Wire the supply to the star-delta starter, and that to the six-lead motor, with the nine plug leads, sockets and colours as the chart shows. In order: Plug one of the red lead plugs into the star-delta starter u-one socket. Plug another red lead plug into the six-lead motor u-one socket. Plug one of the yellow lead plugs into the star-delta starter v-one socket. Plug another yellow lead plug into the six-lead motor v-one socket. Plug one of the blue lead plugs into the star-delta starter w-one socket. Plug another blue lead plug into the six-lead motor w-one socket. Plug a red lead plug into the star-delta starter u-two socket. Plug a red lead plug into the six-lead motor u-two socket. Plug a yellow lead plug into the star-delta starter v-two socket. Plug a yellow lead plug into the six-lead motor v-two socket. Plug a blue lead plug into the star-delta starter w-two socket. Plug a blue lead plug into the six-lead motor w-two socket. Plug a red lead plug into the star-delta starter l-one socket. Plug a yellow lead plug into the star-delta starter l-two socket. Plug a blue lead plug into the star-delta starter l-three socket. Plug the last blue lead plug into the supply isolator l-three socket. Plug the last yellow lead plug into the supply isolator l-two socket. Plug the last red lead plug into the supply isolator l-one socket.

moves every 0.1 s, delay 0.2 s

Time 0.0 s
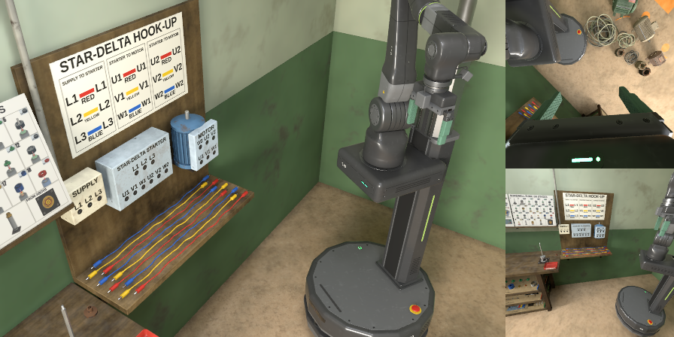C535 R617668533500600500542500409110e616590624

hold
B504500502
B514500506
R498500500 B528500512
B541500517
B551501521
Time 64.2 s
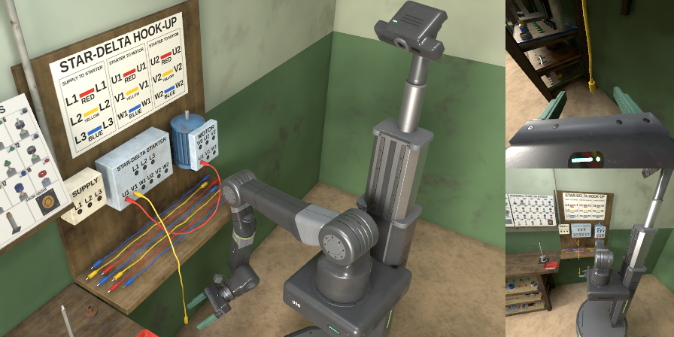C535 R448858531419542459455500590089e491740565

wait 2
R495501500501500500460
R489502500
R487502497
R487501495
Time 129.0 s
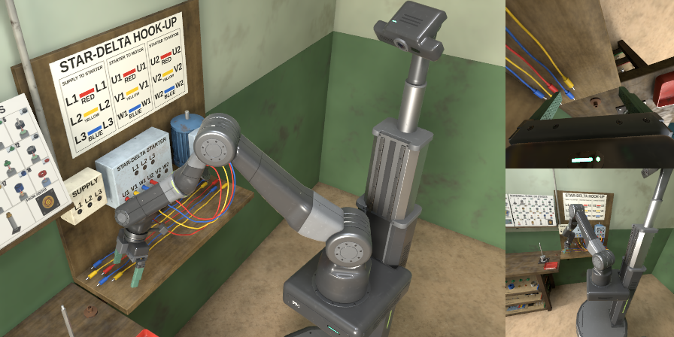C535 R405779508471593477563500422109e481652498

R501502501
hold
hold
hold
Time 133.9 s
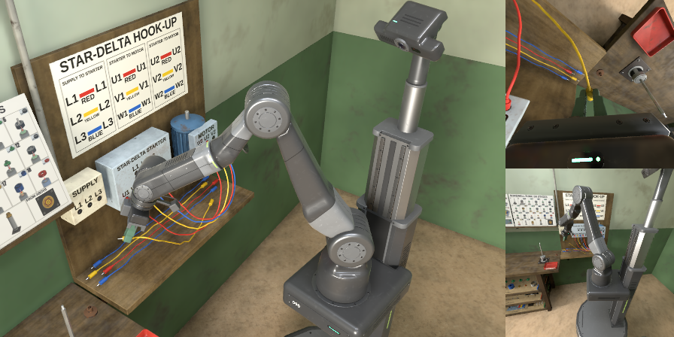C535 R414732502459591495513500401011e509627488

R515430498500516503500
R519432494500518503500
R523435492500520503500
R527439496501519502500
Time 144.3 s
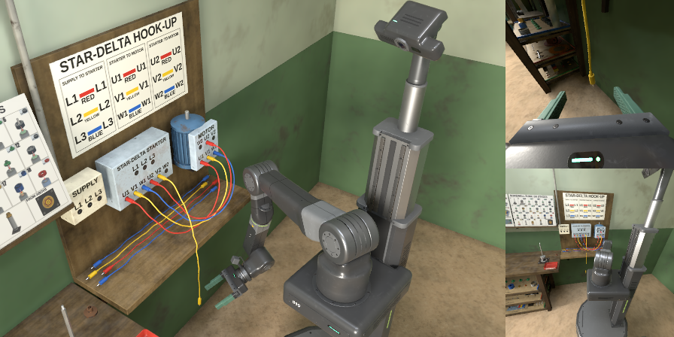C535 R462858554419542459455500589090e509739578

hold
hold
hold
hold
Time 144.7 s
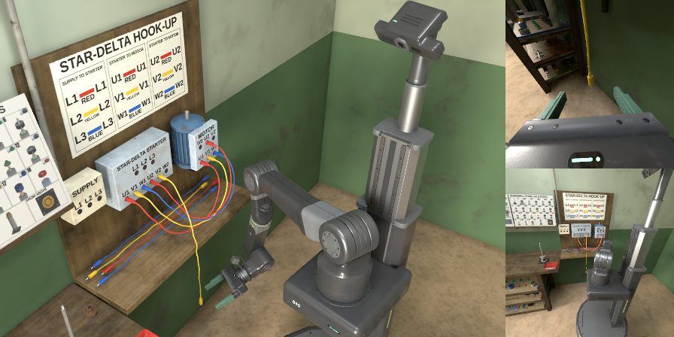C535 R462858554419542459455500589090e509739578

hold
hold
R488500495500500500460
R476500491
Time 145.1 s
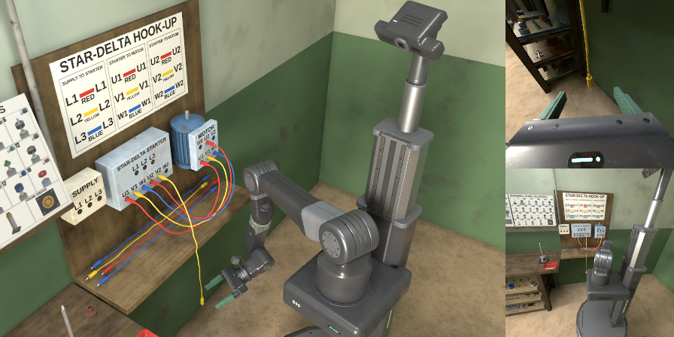C535 R462858554419542459455500589090e509739578

R476500490
R484499492500501500500
R491499495
R495500497
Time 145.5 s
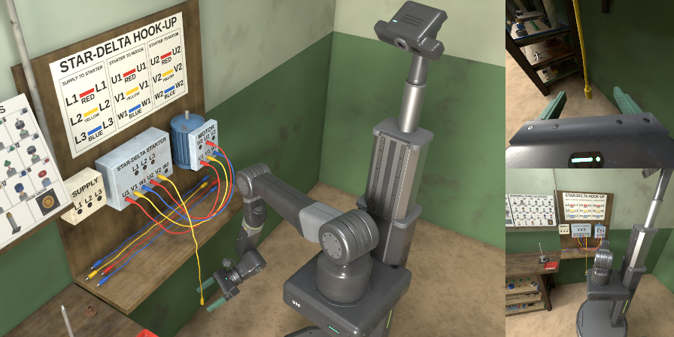C535 R454858550419542459455500589080e503739575

R497500498
hold
hold
R501499499500500500460
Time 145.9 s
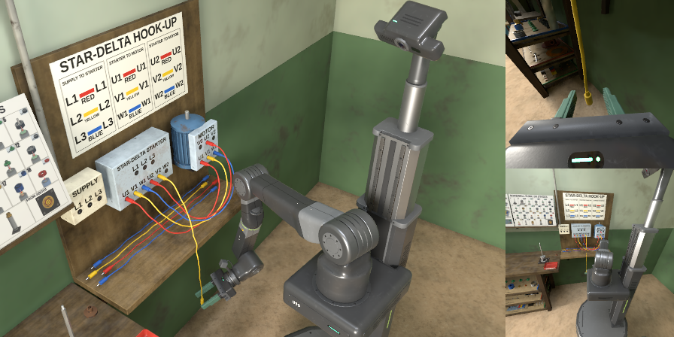C535 R452858549419542460456500590050e501739573

R501499499500500500460
R500499500500500500460
hold
hold
R500500499
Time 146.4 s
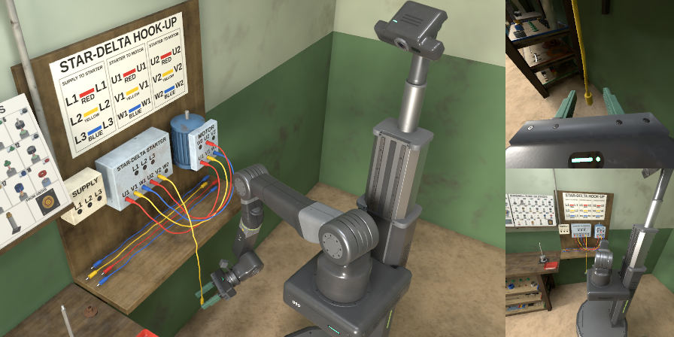C535 R452858549419542460456500590050e501739573

R500500499500500500464
hold
hold
hold
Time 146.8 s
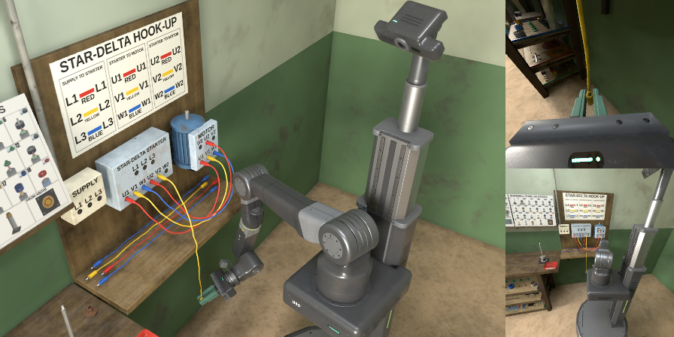C535 R452858549419542460456500590012e501739573

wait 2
R505494499502499500500
R511487498503497500500
R519476496505496500500
R527466494507494500500
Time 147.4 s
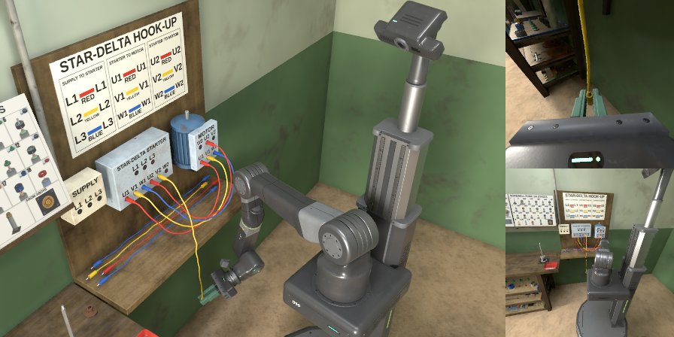C535 R453857549419543460455499589011e501738573

R534457494509492499500
R538452493510490499500
R538449495512489499500
R537447498514487499500
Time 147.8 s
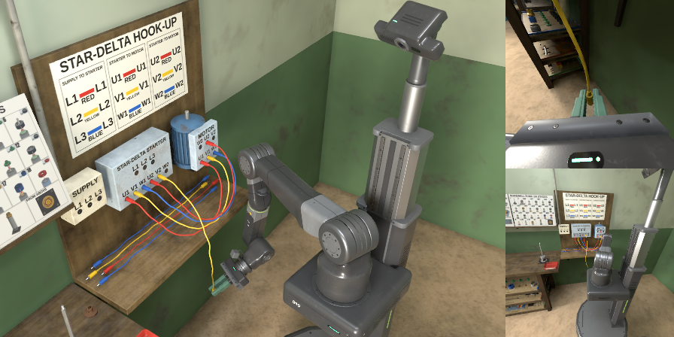C535 R466841547423548458447489584011e505722578

R535446501517485499500
R532445504518484499500
R530444506520482498500
R530443508521482498500
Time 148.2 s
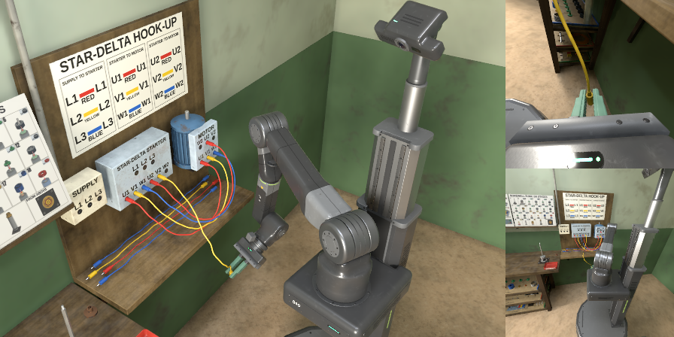C535 R482818547432559456432472567011e514693579

R530443509521482498500
R530443509521481498500
R530443508521481498500
R528443509521482498500
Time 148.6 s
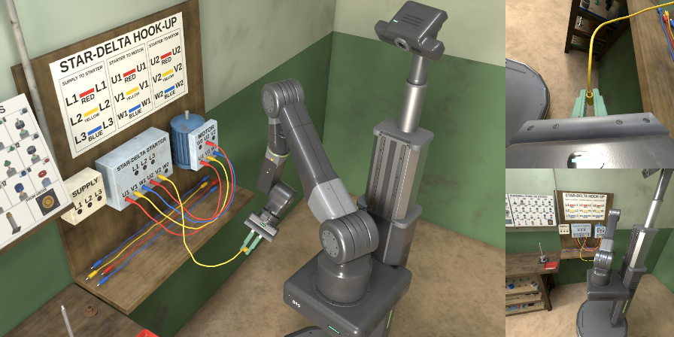C535 R495793551445574460417457536011e523660567

R523443513521482498500
R516443516521483498500
R508443520520483499500
R502442524519484499500
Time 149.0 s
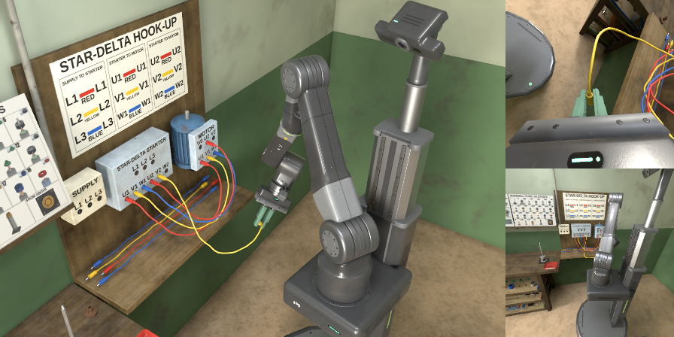C535 R506769556456586473411454498011e535633543

R497442528519484498500
R494442528519484498500
R494442528518485499500
R494443528518485499500
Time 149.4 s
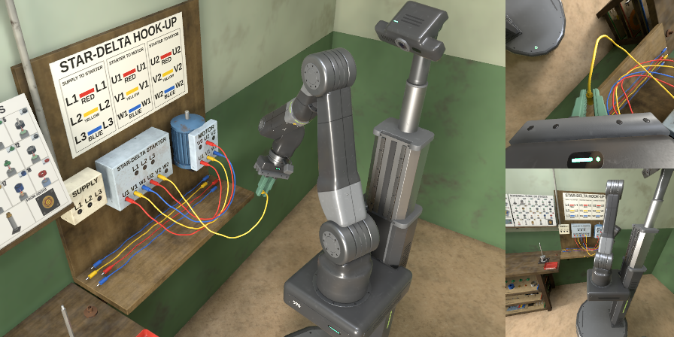C535 R507743568463592489415461464011e546619519

R493447528518485499500
R489453529518485499500
R480466530517486499500
R471482530515488499500
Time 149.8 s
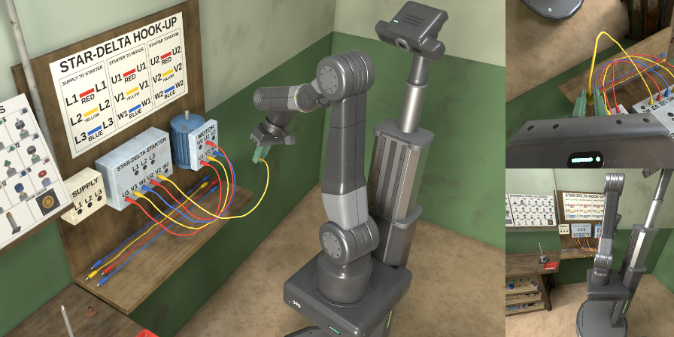C535 R504720580465594506426476437011e553614505

R463500530514489500500
R460511529512491500500
R462515525509493500500
R468515520506495500500
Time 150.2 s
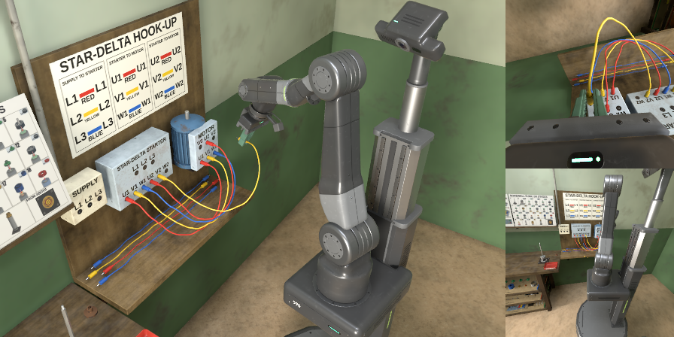C535 R490714594464591519439493421011e549615508

R477512514504497501500
R485508509
R491505505
R494503502
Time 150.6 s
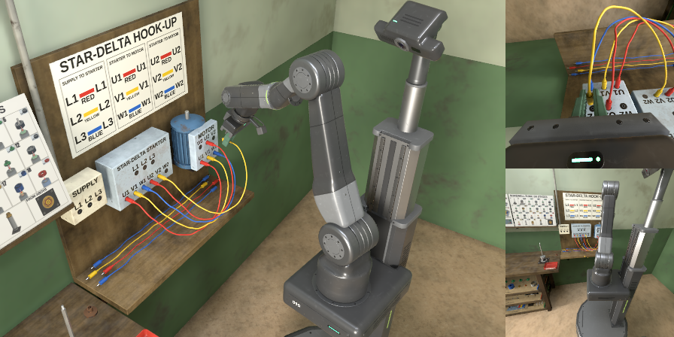C535 R478720602463590524445500417011e539620517

hold
R500500499
hold
hold
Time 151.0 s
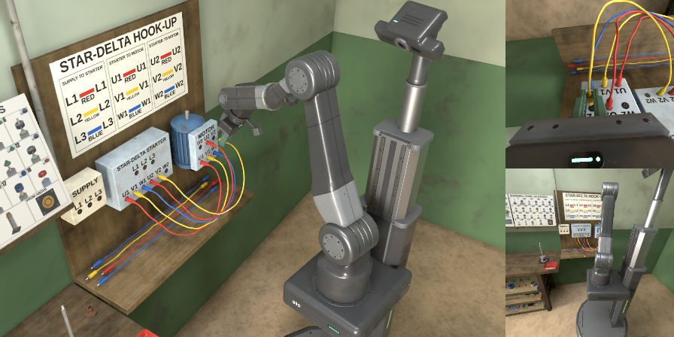C535 R476721604463589524445499417011e537621519

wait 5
R497499500500500499500
R493499501
R491499502
R492499503
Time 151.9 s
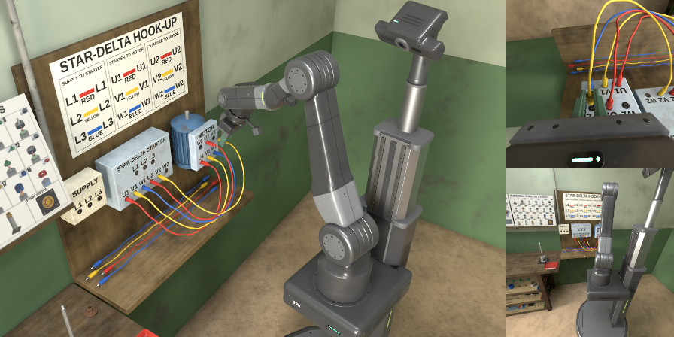C535 R475721604463590524445500417011e536621520

R493499504
R493500504
R492500504
R491500505
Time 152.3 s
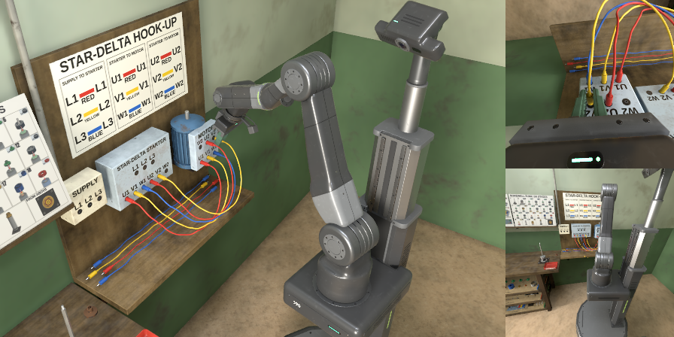C535 R471721606463590524445500417011e534622521

R490500505
R492500504
R492500505
hold
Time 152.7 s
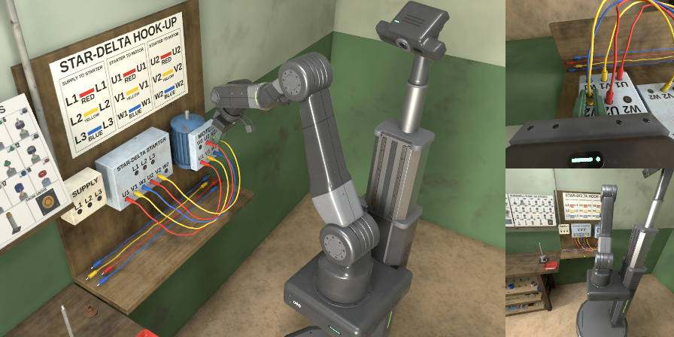C535 R470721607464590523445500417011e532623523

hold
R496499502
R499499500502500501514
R499499499501500501507
R499499499
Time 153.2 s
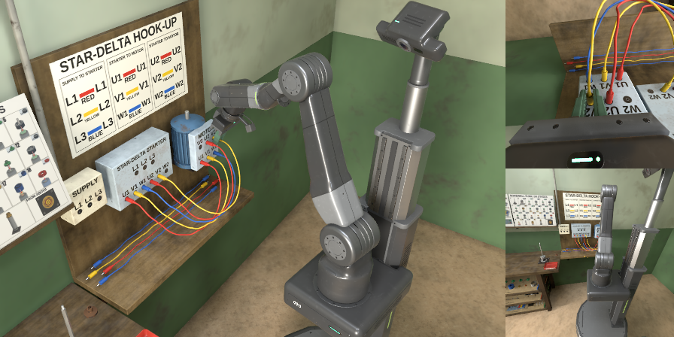C535 R470721607464590523445500417011e532623523

hold
hold
hold
R501498498
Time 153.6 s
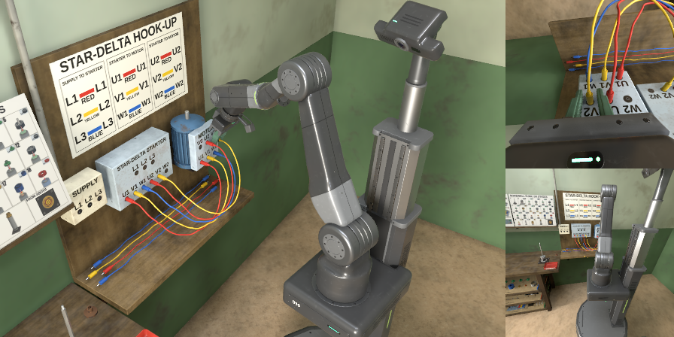C535 R470721607464590524445500417022e532623523

R502495497
R504490495
R505483489
R504478481
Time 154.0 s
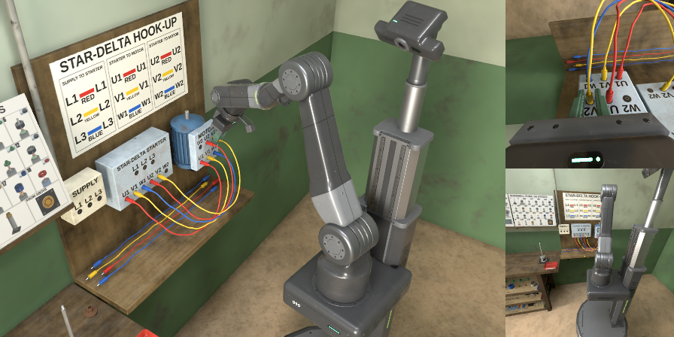C535 R470720607463590524445500417018e533623522

R500474469
R495474458500500500540
R488480449500499500540
R483487444500497499540
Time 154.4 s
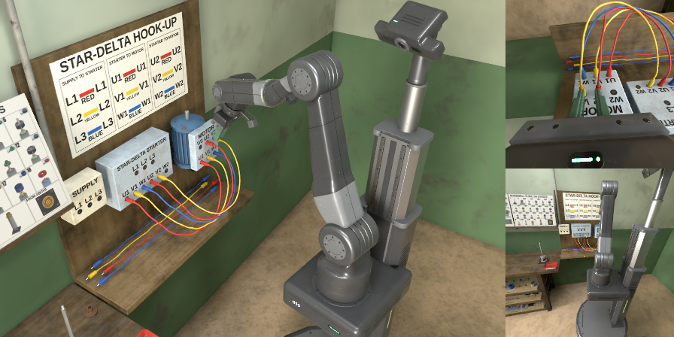C535 R471711599463590524445500417018e539619514

R478494442500495499540
R474500443500494500539
R472504444499492500500
R471506444499491500500
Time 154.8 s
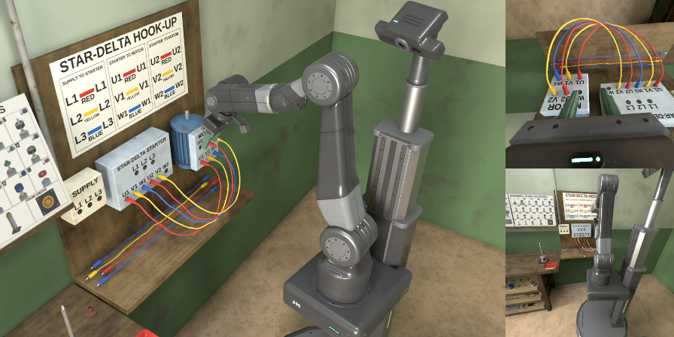C535 R464705575463590523448501415052e545615501

R470507443499491500500
R470508443499491499500
R470508444499491499500
R470507444500491500500
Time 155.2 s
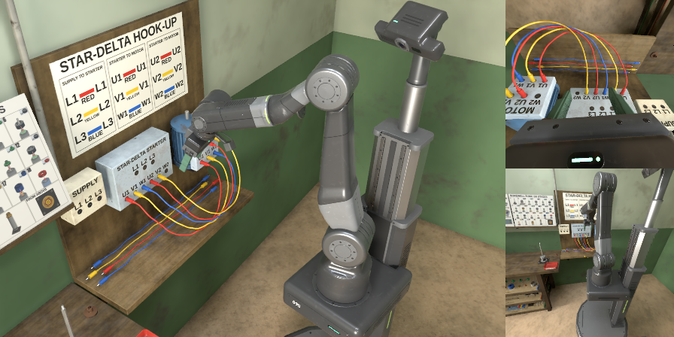C535 R452708551461590518459501409070e544614495

R470507444499490500500
R470508444499490500500
R470510447499490500500
R471514450499490500500
